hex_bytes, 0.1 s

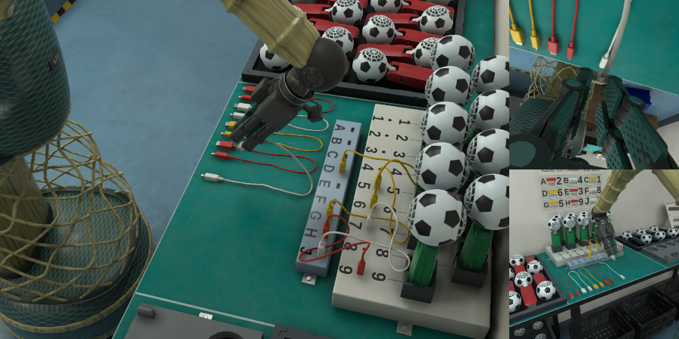R -53 758 812, -58 80 16, -28 0 -96, 17. Camera 889, -4 73 69, 100 5 0

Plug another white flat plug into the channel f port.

85F82D7B18048E67FEEC2
